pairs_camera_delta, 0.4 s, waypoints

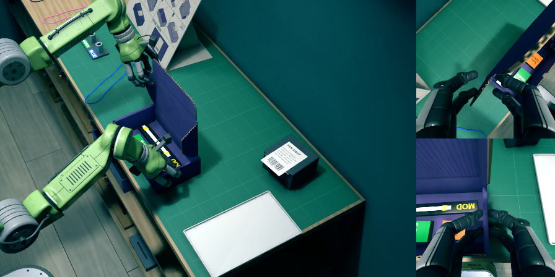R -107 97 1500, 46 35 81, 53 63 -57, 7, tips 19 -12 146, 18 11 147, -18 12 147, -18 -11 147. L -178 -184 1612, 38 71 59, -31 70 -64, 28, tips 18 22 146, 18 -22 146, -18 -23 147, -18 22 147. Base. Camera 2033, 0 -68 -73

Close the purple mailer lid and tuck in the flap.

R: position x=-1 y=+0 z=-1 grip=-7 thumb thumb_x=+0 thumb_y=+35 thumb_z=-22 index index_x=+0 index_y=-44 index_z=-35 middle middle_x=+0 middle_y=-48 middle_z=-35 ring ring_x=+0 ring_y=+45 ring_z=-34 | L: position x=-6 y=+10 z=-10 rotation rx=-4.9 ry=-18.9 rz=-16.3 grip=-1 thumb thumb_x=+0 thumb_y=+0 thumb_z=+1 index index_x=+0 index_y=+0 index_z=+1 middle middle_x=+0 middle_y=+1 middle_z=+0 ring ring_x=+0 ring_y=+0 ring_z=+0 | base forward=+0 left=+0 turn_left=+0.0
